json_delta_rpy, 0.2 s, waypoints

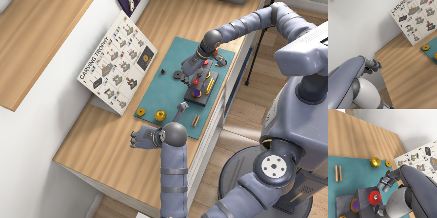R 477 -147 962, 0 2 -100, 64 77 2, 31, tips 13 23 125, 24 69 125, 6 68 125, -10 41 66, -22 39 60. L 451 240 1162, 0 0 -100, -100 0 0, 96, tips 15 12 123, 21 -106 124, 4 -106 125, -13 -107 122, -28 -104 102. Base. Camera 152 502 2114, 30 -36 -88, -90 -41 -13

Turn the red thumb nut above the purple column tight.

{"right": {"position": {"x": -33.2, "y": 12.3, "z": 0.0}, "rotation": {"roll": 0.0, "pitch": -0.1, "yaw": 0.6}, "grip": 0.31, "thumb": {"thumb_x": 1.6, "thumb_y": 0.6, "thumb_z": -0.1}, "index": {"index_x": -0.2, "index_y": -0.4, "index_z": 0.1}, "middle": {"middle_x": 0.1, "middle_y": 0.6, "middle_z": 0.1}, "ring": {"ring_x": 0.0, "ring_y": 0.0, "ring_z": -0.5}, "little": {"little_x": 0.3, "little_y": 0.1, "little_z": -1.4}}, "left": {"position": {"x": -0.9, "y": 0.8, "z": -0.2}, "rotation": {"roll": 0.1, "pitch": 0.0, "yaw": -0.4}}, "base": {"forward": 0.0, "left": 0.0, "turn_left": 0.1}}
